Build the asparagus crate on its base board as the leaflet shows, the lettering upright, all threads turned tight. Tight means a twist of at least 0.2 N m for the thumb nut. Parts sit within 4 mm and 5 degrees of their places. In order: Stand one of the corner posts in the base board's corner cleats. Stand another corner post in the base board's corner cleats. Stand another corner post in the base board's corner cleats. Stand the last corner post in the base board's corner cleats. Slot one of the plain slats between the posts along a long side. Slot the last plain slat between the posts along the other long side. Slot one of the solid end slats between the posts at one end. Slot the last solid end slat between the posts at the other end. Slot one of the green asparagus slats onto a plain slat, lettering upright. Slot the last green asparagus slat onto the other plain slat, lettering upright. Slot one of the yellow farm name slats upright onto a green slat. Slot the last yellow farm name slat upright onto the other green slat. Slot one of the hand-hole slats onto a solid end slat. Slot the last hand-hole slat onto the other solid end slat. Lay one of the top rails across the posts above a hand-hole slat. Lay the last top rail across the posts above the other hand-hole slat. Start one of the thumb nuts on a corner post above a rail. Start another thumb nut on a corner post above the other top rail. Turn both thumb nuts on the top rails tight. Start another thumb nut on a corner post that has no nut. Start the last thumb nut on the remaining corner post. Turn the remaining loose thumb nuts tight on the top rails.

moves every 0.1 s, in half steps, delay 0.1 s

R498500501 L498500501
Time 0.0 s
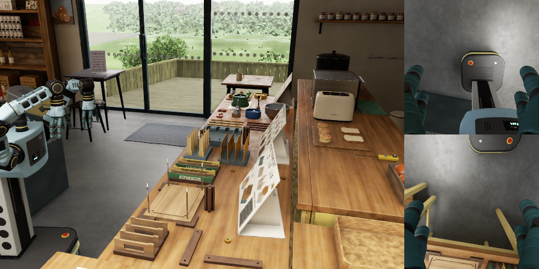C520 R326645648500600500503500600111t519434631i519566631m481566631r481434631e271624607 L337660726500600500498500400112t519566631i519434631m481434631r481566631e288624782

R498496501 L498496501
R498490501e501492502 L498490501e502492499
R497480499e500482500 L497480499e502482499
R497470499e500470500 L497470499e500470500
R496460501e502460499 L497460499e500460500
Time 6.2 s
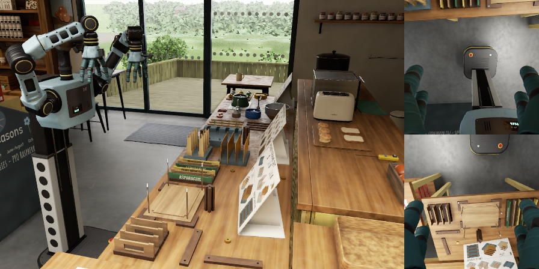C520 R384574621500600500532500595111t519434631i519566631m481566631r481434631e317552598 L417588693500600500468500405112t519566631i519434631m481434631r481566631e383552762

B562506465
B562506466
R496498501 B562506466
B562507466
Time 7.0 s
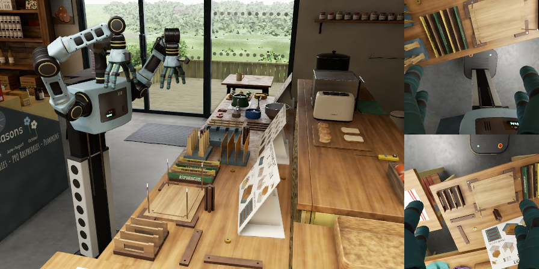C520 R418573593500600500551500586111t519434631i519566631m481566631r481434631e348552584 L465588656500600500450500414112t519566631i519434631m481434631r481566631e446552731

B556506468
B554505469
B552505471
B550505473
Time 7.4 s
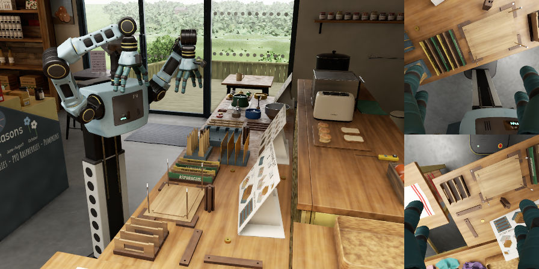C520 R431573578500600500558500581111t519434631i519566631m481566631r481434631e361552576 L484588637500600500442500419112t519566631i519434631m481434631r481566631e472552712

B547505474
B544505475
B541505477
B538505479
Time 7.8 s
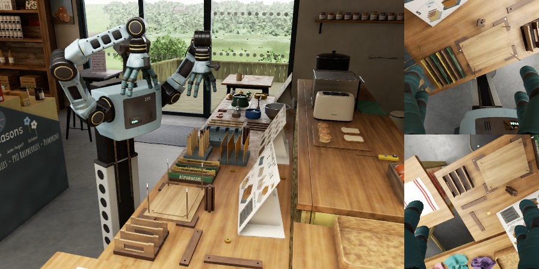C520 R441574564500600500565500576111t519434631i519566631m481566631r481434631e371552568 L499588619500600500436500424112t519566631i519434631m481434631r481566631e493552695

B534504481
B530503483
B527503485
B523503488
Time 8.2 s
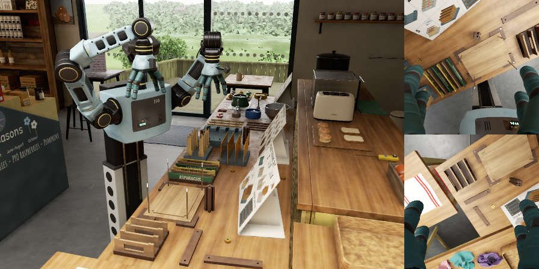C520 R448574554500600500569500573111t519434631i519566631m481566631r481434631e378552561 L508588606500600500431500427112t519566631i519434631m481434631r481566631e507552682

B519502490
B515502492
B511502494
B506501496
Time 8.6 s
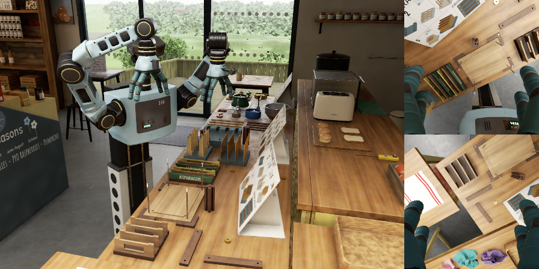C520 R451574549500600501571500571111t519434631i519566631m481566631r481434631e382552557 L513588598500600500429500429112t519566631i519434631m481434631r481566631e515552673

hold
hold
hold
hold
